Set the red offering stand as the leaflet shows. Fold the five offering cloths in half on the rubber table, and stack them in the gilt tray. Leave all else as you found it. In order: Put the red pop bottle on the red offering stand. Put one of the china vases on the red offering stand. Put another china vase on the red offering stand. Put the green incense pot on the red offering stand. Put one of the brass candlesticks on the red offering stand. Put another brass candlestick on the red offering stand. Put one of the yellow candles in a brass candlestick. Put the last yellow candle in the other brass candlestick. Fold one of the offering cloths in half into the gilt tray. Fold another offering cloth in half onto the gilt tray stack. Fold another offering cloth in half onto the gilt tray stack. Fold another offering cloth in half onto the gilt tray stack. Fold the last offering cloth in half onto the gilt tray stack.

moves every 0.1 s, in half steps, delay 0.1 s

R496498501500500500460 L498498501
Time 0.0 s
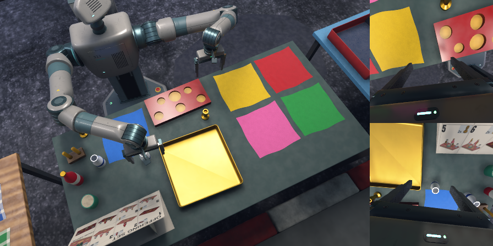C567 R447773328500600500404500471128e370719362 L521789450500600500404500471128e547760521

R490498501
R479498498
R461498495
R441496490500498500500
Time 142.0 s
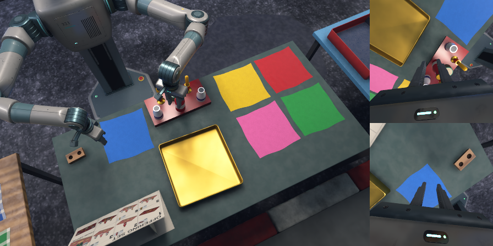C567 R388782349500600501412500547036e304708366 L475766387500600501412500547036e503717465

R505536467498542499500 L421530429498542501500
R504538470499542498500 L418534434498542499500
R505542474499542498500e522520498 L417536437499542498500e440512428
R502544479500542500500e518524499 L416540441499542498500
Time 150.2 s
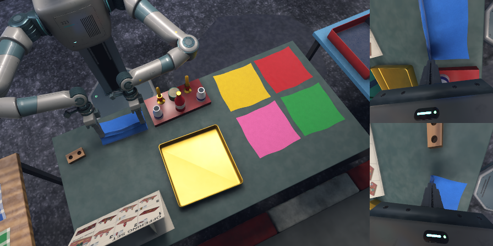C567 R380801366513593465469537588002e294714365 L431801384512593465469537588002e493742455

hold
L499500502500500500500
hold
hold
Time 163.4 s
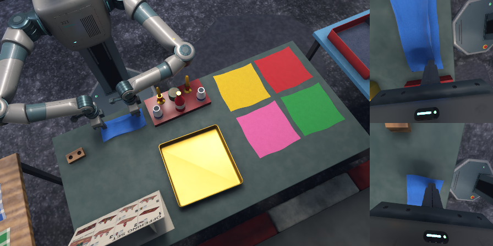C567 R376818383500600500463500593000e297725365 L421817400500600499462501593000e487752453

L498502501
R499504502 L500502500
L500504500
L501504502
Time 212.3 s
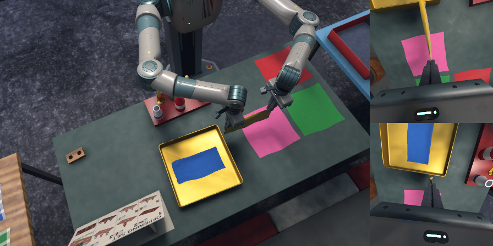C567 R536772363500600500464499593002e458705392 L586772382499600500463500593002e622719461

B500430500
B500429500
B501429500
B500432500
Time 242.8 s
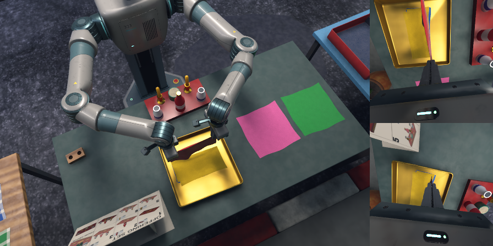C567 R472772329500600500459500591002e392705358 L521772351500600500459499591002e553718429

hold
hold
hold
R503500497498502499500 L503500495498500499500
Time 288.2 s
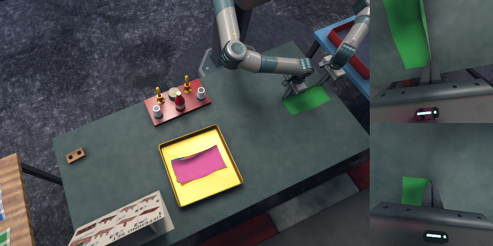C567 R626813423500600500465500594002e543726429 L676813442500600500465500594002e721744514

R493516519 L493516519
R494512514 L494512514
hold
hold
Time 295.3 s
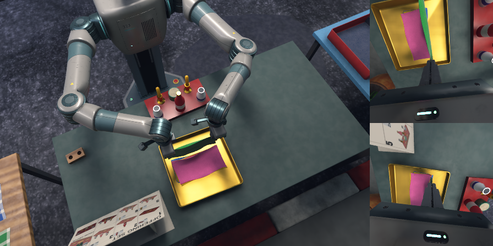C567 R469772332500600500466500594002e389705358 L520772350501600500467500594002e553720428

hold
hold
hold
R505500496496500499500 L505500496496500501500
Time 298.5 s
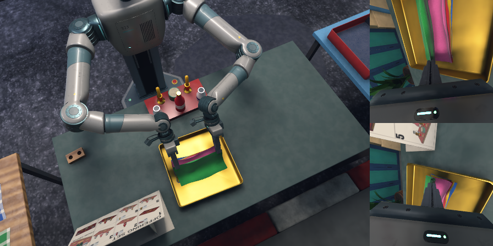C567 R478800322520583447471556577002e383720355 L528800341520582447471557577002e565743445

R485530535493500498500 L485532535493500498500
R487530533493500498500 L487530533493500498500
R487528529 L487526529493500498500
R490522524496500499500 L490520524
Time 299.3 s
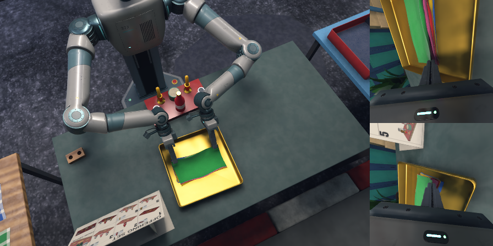C567 R475808330521579442472561574002e381728355 L525808349521579443472561574002e567751451

hold
L499498502498500501500
hold
hold
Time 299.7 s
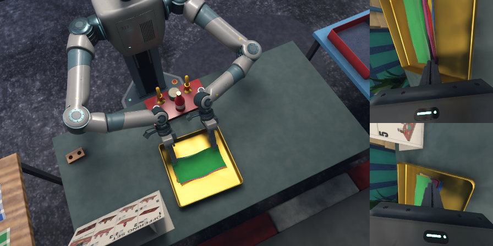C567 R475808331521579442472561574002e381728355 L525809349521579442472561574002e567751451

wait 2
R498498501 L498496501
R496498501
hold
L498498501
hold
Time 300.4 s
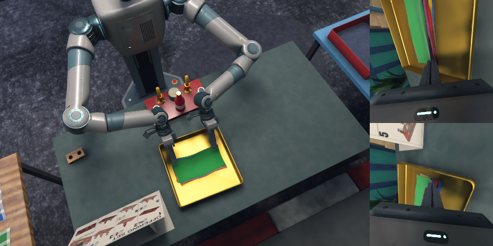C567 R475808331521579442472561574002e381728355 L525809349521579442472562574002e567751451

hold
hold
R498498501499500498516 L499498502499500498516
hold
hold
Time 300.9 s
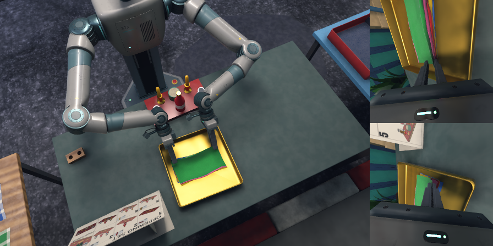C567 R474808330522579442472562574015e381728355 L525809349522579442472562573018e567751451

R501498502
R499496504 L499496502
R498492507 L497492505
R495486512 L495484510
R494478514 L492478517
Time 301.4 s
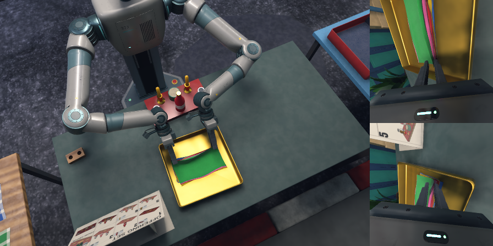C567 R474808331522579442472562574018e380728355 L525808349522578442472562573018e567751451

R492472521 L492470521
R491464526e498474499 L491464526
R488462531507500504500 L489460528507500504500
R487462533519498509500 L487462533519498509500
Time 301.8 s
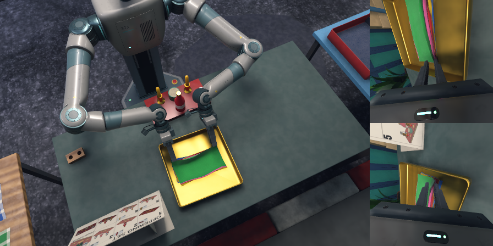C567 R473805333522579442472562574018e379725355 L524805352522578442472562573018e568749452

R485462534531498514500 L485462534531496512500
R485462534538498516500 L483462534537496514500
R485462534540496516500 L482460532542496515500e485450463
R484458532540496516500 L484458532542496517500e483452463
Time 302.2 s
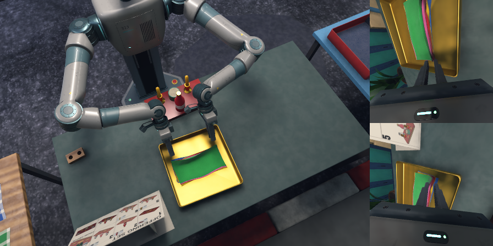C567 R471798339517588455468548581018e378718355 L521798358518587454468549581018e568743450

R484458532542496517500 L484456530542496517500e481454464
R483454528542496517500 L483454528540496517500
R485456527540496516500 L483454526540496516500
R488460522535496515500 L483458521535496515500
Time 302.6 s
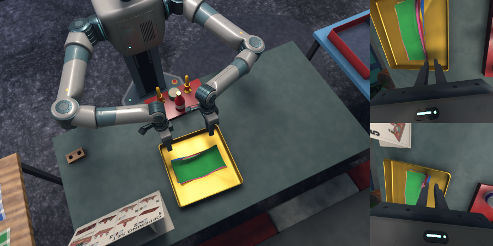C567 R469792344510596475463527589018e379712356 L519792362510596475463527589018e566735444

R490466517529498513500 L486466517529498513500
R492474515521498508500 L491474513521498508500
R495482510514500504500 L496484509514498504500
L497490505
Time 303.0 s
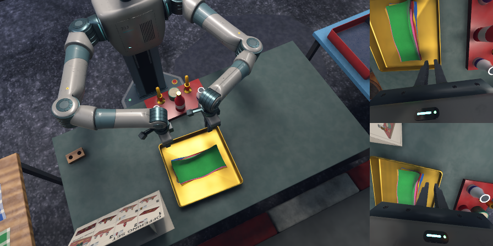C567 R467785347502600496460505591018e381710356 L517785366502600496460505591018e562731438

R497496503502500501500 L497494503
hold
hold
hold
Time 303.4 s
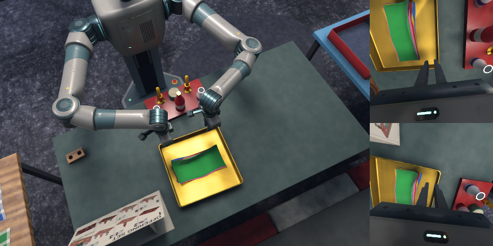C567 R466784348501600500459500591018e381710356 L516784367501600500459500591018e561730437

R501500498498500501493 L501500498500500500493
R503504495 L502504493
R507508490500500500495 L502508487
R512512484500500500496 L503512482500500500496
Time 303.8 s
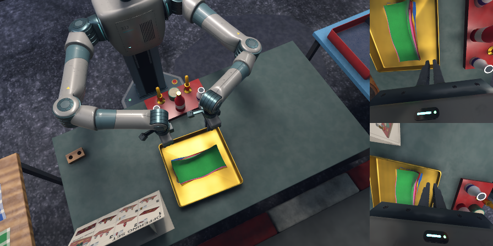C567 R467784347500600500459500591007e382710356 L516784366501600500459500591011e560730437

R517514479500500500497 L503516476
R520518475 L504520472500500500497
R521520473 L505522467
R521520471 L505522467
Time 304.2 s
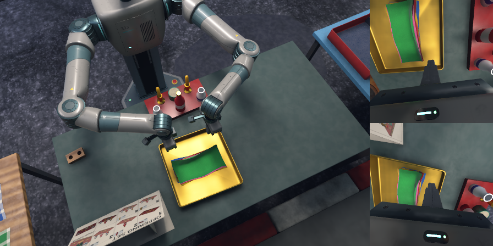C567 R470787343500600500459500591000e385712356 L517787361500600501459500591000e558731435

R521520471 L505520467
R521520471 L505520467
R523520471 L505520467
R523520472 L505520467
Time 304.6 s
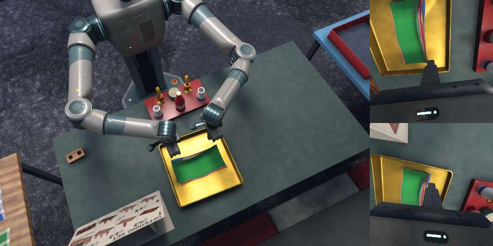C567 R474791338500600500459500591000e390715356 L518791355500600501459499591000e555733432

R523520472 L505520467
R521520473 L506522469
R519522474 L504524472
R518526476 L503528476
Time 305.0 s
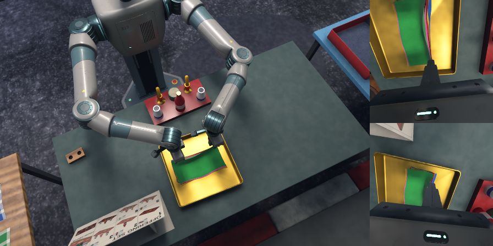C567 R478795332500600500459500591000e396718357 L519795349500600501459499591000e550734428

R514532483 L501532483
R508536491 L498536492
R502538501 L497538503
R496540509 L496538509e499518502
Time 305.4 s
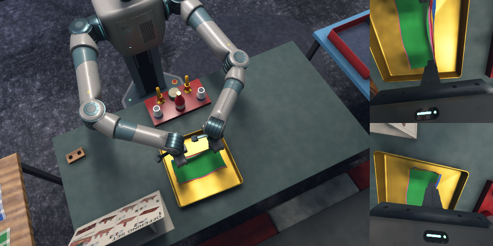C567 R480801329500600500459500591000e400721358 L520802346500600501459499591000e547737426

R494540514 L494538514
R492538515 L494536514
R492534515 L492532515
R492530515 L492526515
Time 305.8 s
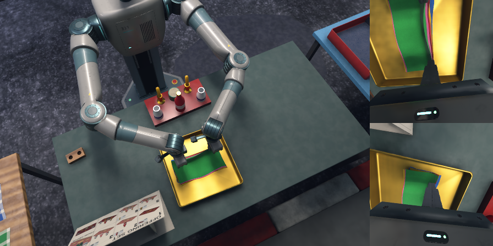C567 R480807331500600500459500591000e400725358 L519808347501600500459500591000e548740428

R494522514 L493520512
R495512510 L495514512
R497506505
hold
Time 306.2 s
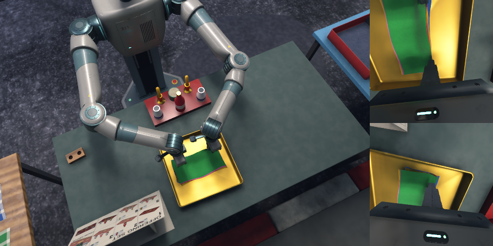C567 R479812333500600500459500591000e398728358 L518812350500600500459500591000e549743429

hold
R499498502
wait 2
R497500503 L499502502
R497504505 L497506505
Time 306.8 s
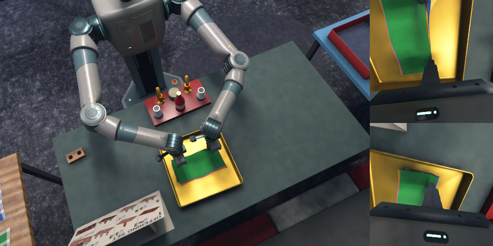C567 R479813333500600500459500591000e398728358 L518812350500600500459500591000e549743429

R497508505 L497510505
R499510504 L499510504
R499508502
R499506502
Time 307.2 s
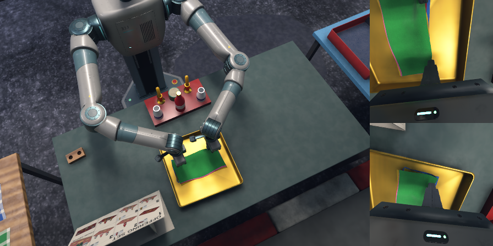C567 R478814334500600500459500591000e398729358 L518814350500600500459500591000e549744429

hold
R499502502
L498500501
R499502502
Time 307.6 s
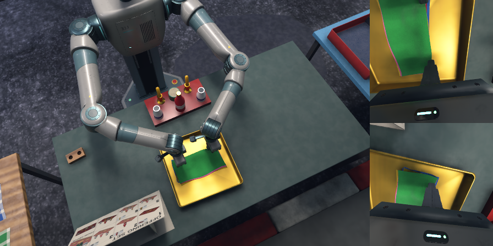C567 R478815334500600500459500591000e398729358 L518815350500600500459500591000e549744429

hold
hold
L499498502
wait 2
R498492501 L499492502
R498484501 L499484502
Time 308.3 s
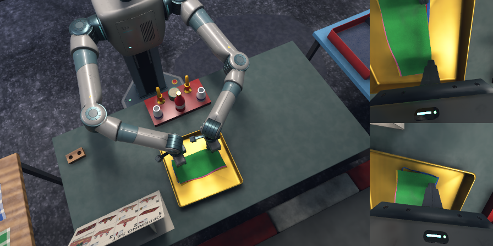C567 R478815334500600500459500591000e398730358 L518815350500600500459500591000e549744429

R499470502 L499470502
R499458502 L499458502
R499446502 L499446502
R498440501 L499442502
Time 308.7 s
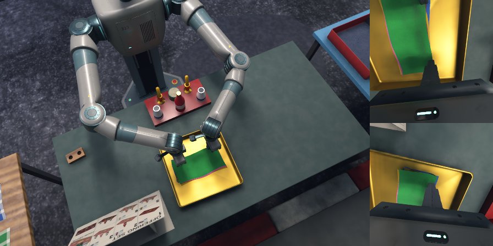C567 R478812334500600500459500591000e398728358 L518811350500600500459500591000e549742429

R499456502 L499456502
R499476502
hold
hold
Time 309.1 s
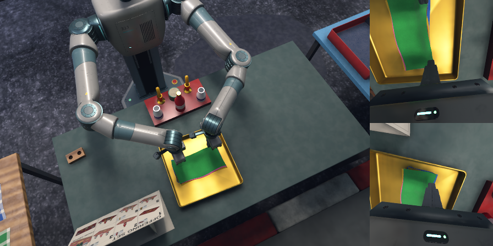C567 R478804334500600500459500591000e397723357 L518803350500600500459500591000e550739429

hold
R499476502500500500540 L499476502500500500540
R499452504500500500540 L499454502500500500540
R497434505500500500540 L501434504498500501540
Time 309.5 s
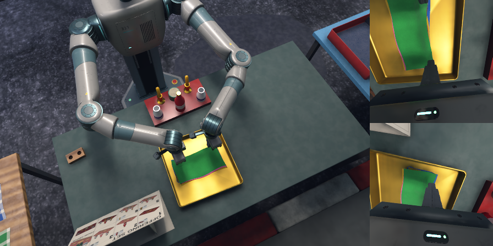C567 R478803334500600500459500591001e397723358 L518803350500600501459500591000e550739429

R492432509500500500540 L500432508500500500540
R486434510500500500540 L502434514500500500540
R481436512500500500540 L502436520500500500540e509466502
R475438515500500500540 L503438526500500500540e515466508
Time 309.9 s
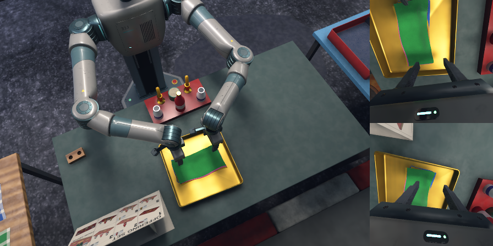C567 R478793334500600500459500591081e395717357 L518793351500600500459500591080e551733429

R472440519500500500519 L505440532500500500520e518466511
R467444524 L505444538
R463446523 L508446541
R462448526 L507450546
